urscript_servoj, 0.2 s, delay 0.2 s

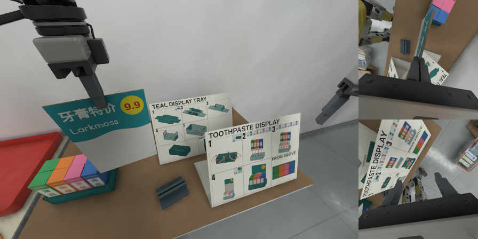R joints 111 83 -82 113 -76 115 -117, 331 -389 1167, 0 0 -100, -50 -87 0, 75. L joints 126 47 -93 111 -58 102 0, 350 172 1216, -1 -1 -100, 92 38 -1, 2. Torso joints 473. Base. Head 0 40. Camera 125 0 1355, 77 0 -64, 0 -100 0
servoj([1.9296, 1.4429, -1.4286, 1.9642, -1.3240, 2.0044, -2.0425]) # right
rq_move(81) # right
servoj([2.1935, 0.8132, -1.6180, 1.9401, -1.0089, 1.7801, 0.0033]) # left
rq_move(251) # left
set_torso([0.473])
set_base([0.000, 0.000, 0.0000])
set_head([0.0000, 0.6993])

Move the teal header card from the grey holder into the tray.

servoj([1.9301, 1.4432, -1.4281, 1.9653, -1.3240, 2.0055, -2.0418]) # right
servoj([2.2858, 1.0022, -1.7431, 1.7503, -1.0813, 1.9321, -0.4357]) # left
rq_move(255) # left
set_base([0.000, 0.000, 0.0003])
